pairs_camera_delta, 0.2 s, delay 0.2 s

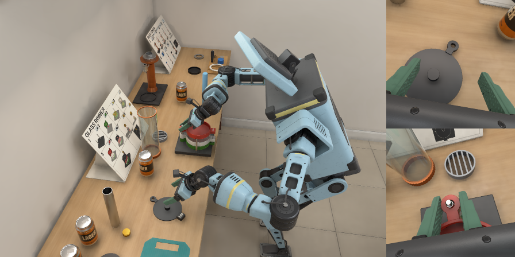R -56 -6 1647, -70 49 52, 14 -62 77, 26. L -93 271 1360, -67 43 61, 28 -61 74, 89. Base. Camera 1146, 0 -78 -63

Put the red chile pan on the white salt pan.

R: position x=+0 y=+14 z=+12 rotation rx=+0.0 ry=+1.6 rz=+1.4 grip=-26 | base forward=+0 left=+0 turn_left=+0.0
